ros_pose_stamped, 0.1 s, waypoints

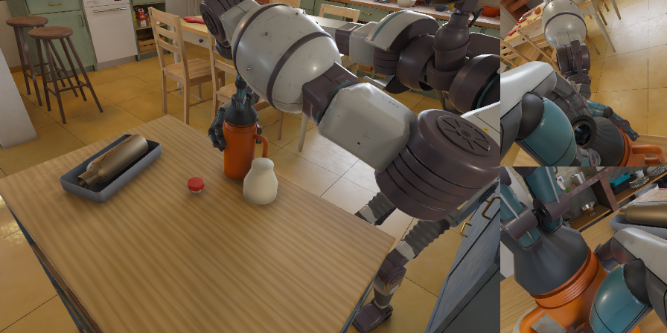R 612 -187 114, 11 86 -50, 99 -12 0, 84, tips 22 7 153, 30 110 155, 6 113 155. L 612 -184 244, 1 0 -100, 53 85 0, 44, tips 21 -25 153, 34 -89 154, 9 -90 154. Base. Camera 922 501 581, -36 -72 -60, -91 41 5
right_pose: {position: {x: 0.6115, y: -0.1867, z: 0.1138}, orientation: {x: -0.648, y: -0.574, z: -0.375, w: 0.332}}
right_gripper: {position: 0.0838}
right_thumb: {thumb_x: 0.0219, thumb_y: 0.0072, thumb_z: 0.1533}
right_index: {index_x: 0.0297, index_y: 0.1102, index_z: 0.1545}
right_middle: {middle_x: 0.0062, middle_y: 0.1126, middle_z: 0.1545}
left_pose: {position: {x: 0.6116, y: -0.1845, z: 0.2444}, orientation: {x: 0.273, y: 0.962, z: 0.000, w: 0.005}}
left_gripper: {position: 0.0439}
left_thumb: {thumb_x: 0.0213, thumb_y: -0.0252, thumb_z: 0.1532}
left_index: {index_x: 0.0338, index_y: -0.0887, index_z: 0.1542}
left_middle: {middle_x: 0.0089, middle_y: -0.0903, middle_z: 0.1538}
base: {forward: 0.0000, left: 0.0000, turn_left: 0.000}

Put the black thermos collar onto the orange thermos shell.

right_pose: {position: {x: 0.6110, y: -0.1882, z: 0.1141}, orientation: {x: -0.647, y: -0.574, z: -0.376, w: 0.332}}
right_gripper: {position: 0.0691}
right_thumb: {thumb_x: 0.0245, thumb_y: 0.0465, thumb_z: 0.1482}
right_index: {index_x: 0.0297, index_y: 0.0848, index_z: 0.1536}
right_middle: {middle_x: 0.0059, middle_y: 0.0972, middle_z: 0.1532}
left_pose: {position: {x: 0.6108, y: -0.1863, z: 0.2404}, orientation: {x: 0.459, y: 0.888, z: 0.001, w: 0.000}}
left_gripper: {position: 0.0317}
left_thumb: {thumb_x: 0.0213, thumb_y: -0.0242, thumb_z: 0.1532}
left_index: {index_x: 0.0338, index_y: -0.0897, index_z: 0.1542}
left_middle: {middle_x: 0.0089, middle_y: -0.0913, middle_z: 0.1538}
base: {forward: 0.0000, left: -0.0002, turn_left: 0.000}
